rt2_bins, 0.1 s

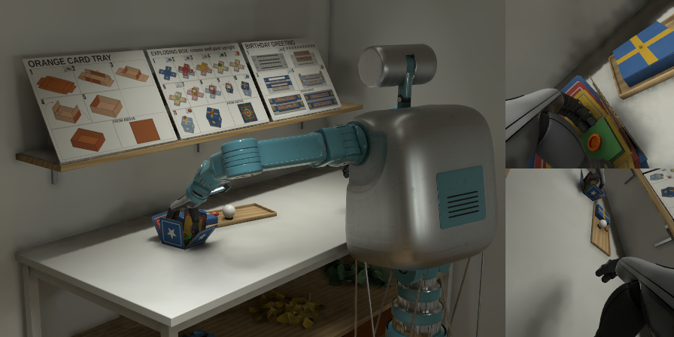R 416 -165 124, 14 -12 -98, 43 90 -5, 96, tips 15 -27 114, 21 121 115, 4 121 115. L 452 518 27, -1 1 -100, -92 -40 0, 52, tips 15 -11 125, 24 -78 126, 6 -79 125. Base. Camera -1413 1514 740, 81 -54 -24, -55 -83 1

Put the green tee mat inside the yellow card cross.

0 128 128 128 128 128 128 0 128 128 128 128 128 128 128 128 128 128 128 128 128 128 128 156 128 132 128 128 126 128 128 126 129 128 128 128
